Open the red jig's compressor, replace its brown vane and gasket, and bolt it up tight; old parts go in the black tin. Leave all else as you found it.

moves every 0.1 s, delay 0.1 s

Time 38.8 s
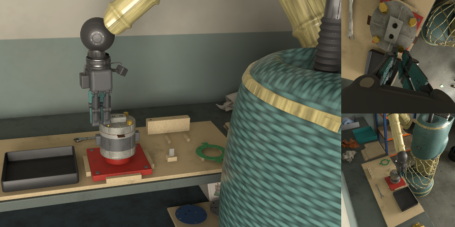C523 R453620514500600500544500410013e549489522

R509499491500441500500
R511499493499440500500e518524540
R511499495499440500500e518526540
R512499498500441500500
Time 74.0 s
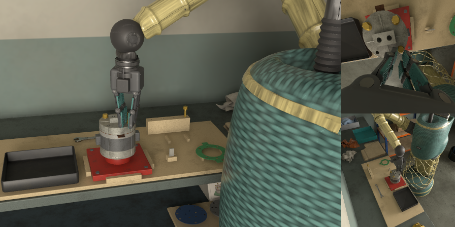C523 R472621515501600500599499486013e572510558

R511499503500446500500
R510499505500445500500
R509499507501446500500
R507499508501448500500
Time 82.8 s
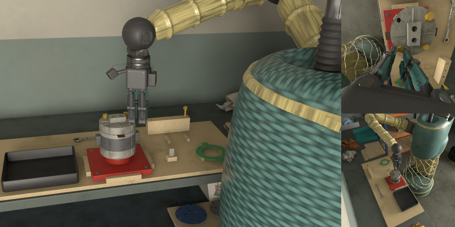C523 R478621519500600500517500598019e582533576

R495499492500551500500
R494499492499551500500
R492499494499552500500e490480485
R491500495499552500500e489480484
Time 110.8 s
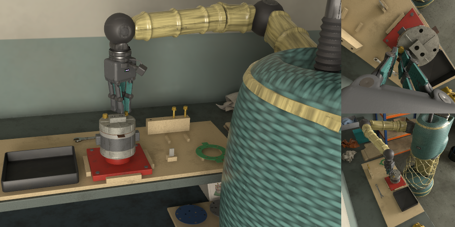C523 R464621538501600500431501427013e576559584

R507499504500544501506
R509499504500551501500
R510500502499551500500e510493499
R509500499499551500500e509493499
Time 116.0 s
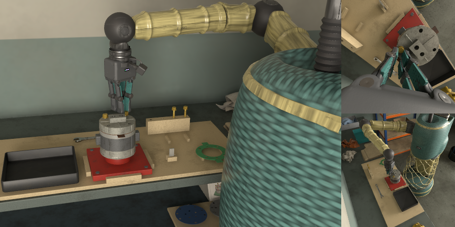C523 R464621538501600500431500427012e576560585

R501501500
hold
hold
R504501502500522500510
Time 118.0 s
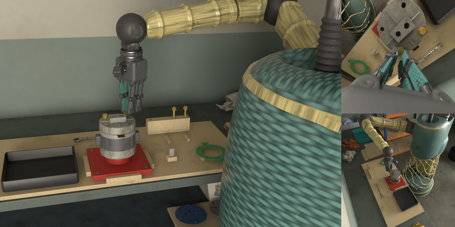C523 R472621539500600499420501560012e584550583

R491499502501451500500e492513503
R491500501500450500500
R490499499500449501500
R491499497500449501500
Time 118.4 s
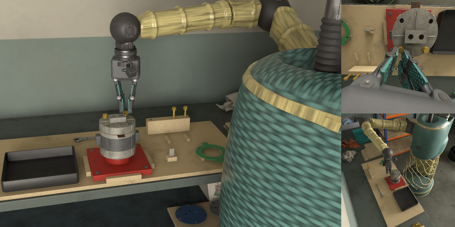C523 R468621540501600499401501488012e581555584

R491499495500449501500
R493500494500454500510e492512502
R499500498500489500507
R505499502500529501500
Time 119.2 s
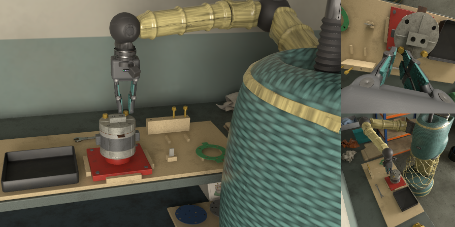C523 R468621540500600500400500491019e580556584

R509500498500549500500
R508499496499549500500
R507499494499549500500
R506500493500549500500
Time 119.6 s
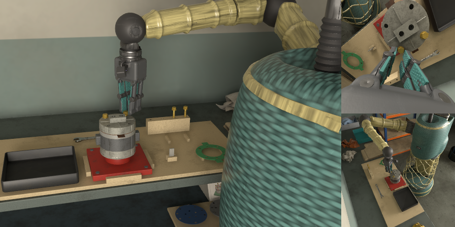C523 R472621539500600499421500561019e584552584

R505500492500548500500e502489496
R503499492499539500488e501494498
R500499499500503500500
R497500506500468500500
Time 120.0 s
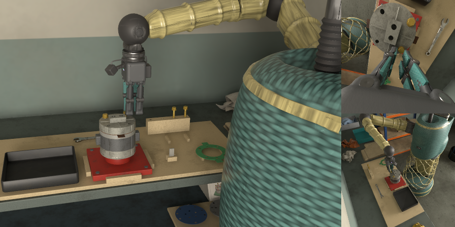C523 R474621536500600500469500595013e585547582

R495500507500453500500
R494500506501449500500
R492500505501449500500e494514504
R491500503501450500500e491514503
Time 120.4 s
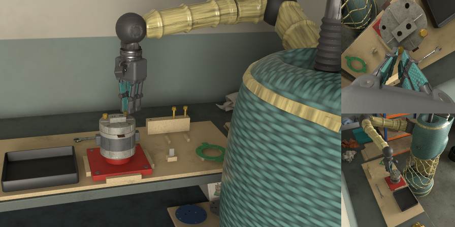C523 R471621539500600499415500553012e584551583

R491500501501450500500e493512503
R490500500500449500500
R490500498500448500500
R491500496500448501500
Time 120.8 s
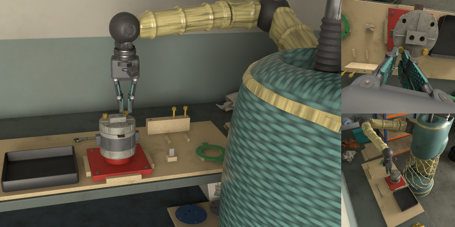C523 R467621540501600499402501479012e580556584

R492500495500450501500e491511501
R495500495500466501500e494509501
R498500497500486501500
R500500499
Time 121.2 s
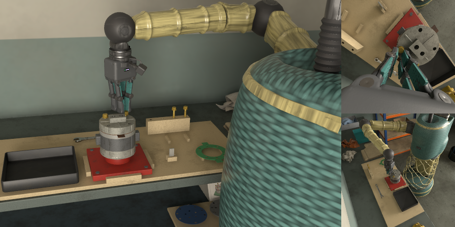C523 R464621538501600500430500428012e576559584

hold
R501500500500502500510
R503500501500518500507
R506500503500538500500
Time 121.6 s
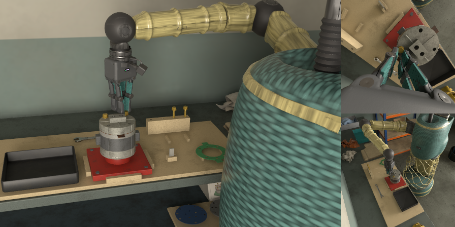C523 R465621538500600500428500431017e576560585

R508499504499549500500e510493500
R509500503499551500500e511493500
R509500501500551500500e510491499
R509499498500551500500
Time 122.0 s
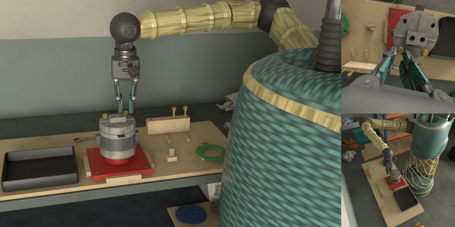C523 R468621540500600500400500496019e580556584

R509499497499550500500
R508499496499549500500
R507500494499549500500
R505500492500549500500e503489497
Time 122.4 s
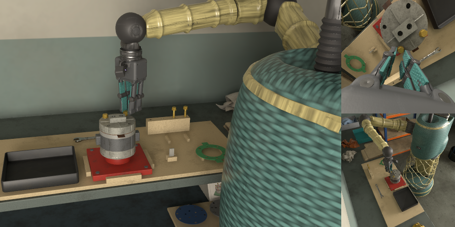C523 R472621539500600499425500567019e584551583

R504500491500549500500e501490497
R502500495500527500488
R499499502500487500500
R496500507500460500500
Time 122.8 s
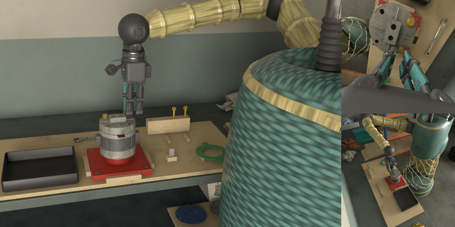C523 R473621536500600500465500594015e585547582

R495500507500452500500
R493500506501451500500e495514504
R492500505501451500500e492514503
R491500503501451500500e491512502
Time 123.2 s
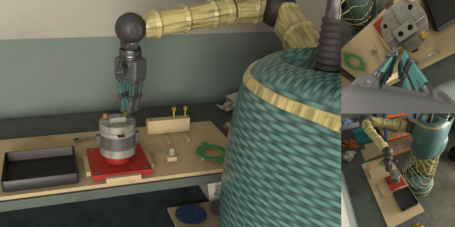C523 R471621539500600499412501547012e584552584

R491500502501451500500e492511502
R491500500501450500500e491510502
R491499498501450501500e491509501
R491500496500449501500e491509501
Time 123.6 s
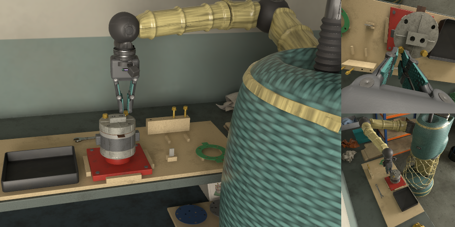C523 R467621540501600500404501473012e580557584

R492500495500450500510e491509501
R497500498500480500507e498504501
R503500502500522501500
R508499504500545501500
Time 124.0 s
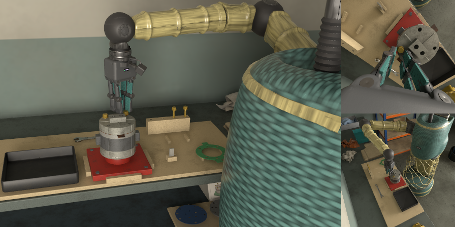C523 R465621539501600500424501435019e576560585

R509499503500551500500
R509500501499551500500e511493500
R509500499499550500500e510494500
R509500498499549500500e508491498
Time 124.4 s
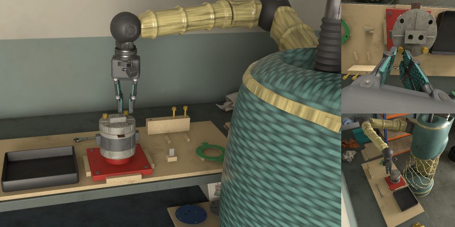C523 R469621540500600500400500506019e581555584

R508499496500549500500e507488497
R507499494500549500500e506489497
R506500493500549500500
R505500493499548500500
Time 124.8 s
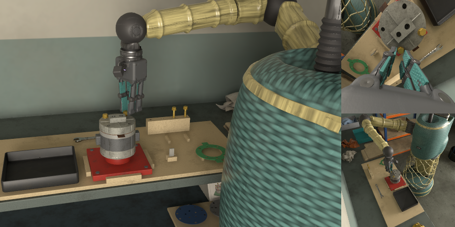C523 R472621538500600500431500573019e584551583

R504500492499544500488
R501499497500511500500
R498499504500473500500e499511504
R495499507500454500500
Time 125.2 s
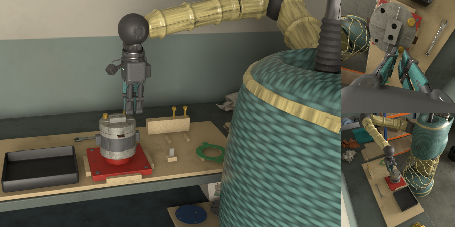C523 R473621537500600500460500592013e585546582

R494499507501450500500
R492499505501450500500
R491499504500450500500
R491499502500450501500e493514503
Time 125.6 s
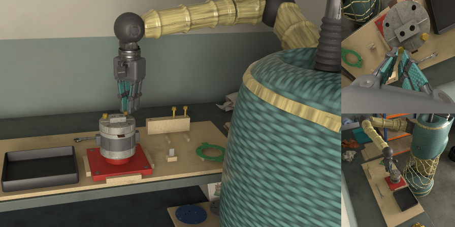C523 R470621540501600499408501540012e583552584

R491499501501450501500e492514503
R490499499501449501500e491511502
R490500497500449500500e490510501
R491500495500449500500e491510501
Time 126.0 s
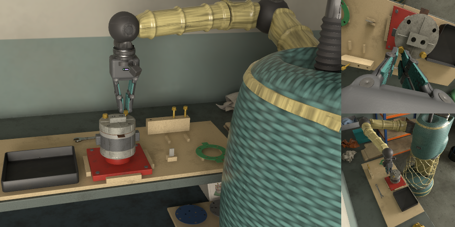C523 R466620540500600500407500464012e579557585

R494499495501462500500
R498497498501483500500
R500497499
hold
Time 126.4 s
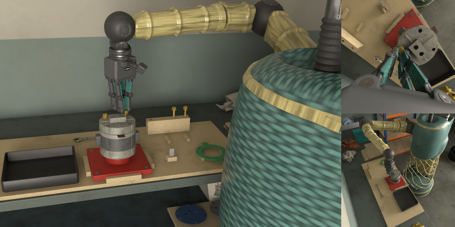C523 R464620538501600500431501427012e576559584

hold
R500499500
R500493500
R500486500
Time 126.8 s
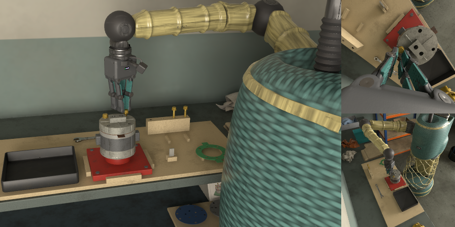C523 R464619538501600500431501427012e576559584

R500477499
R500470499
R500461499
R501455502e503483495
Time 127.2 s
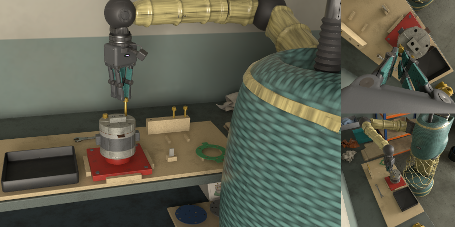C523 R464608538500600500431500427012e577555583

R508459516
R517469533
R524483545
R527494550
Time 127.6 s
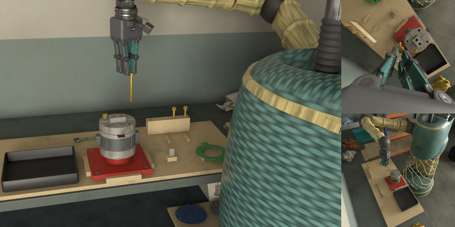C523 R469592548500600500431500427012e583549582

R527501551
R527505551e533514506
R526512550e531518506
R524521547500500500500
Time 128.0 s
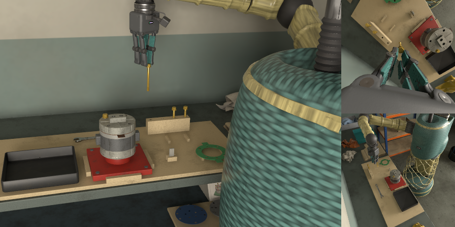C523 R481593571500600500431500427012e598553585

R520534539
R515543530
R509547518
R504545508
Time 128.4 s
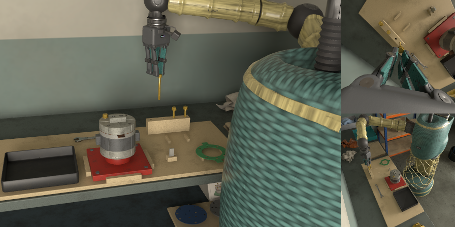C523 R488609588500600499431499427012e608562588

R501535502
R500524500
R500512499
R500504499
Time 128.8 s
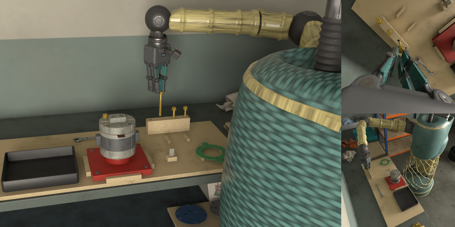C523 R489623589500600499431500427012e610568589

hold
hold
hold
hold
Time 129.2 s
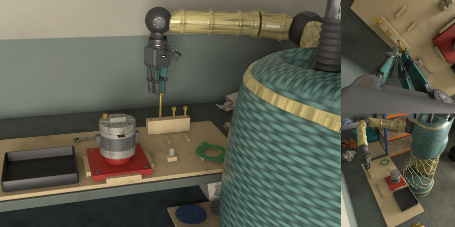C523 R489624589500600500431500427012e611568589

R499499499
hold
hold
hold
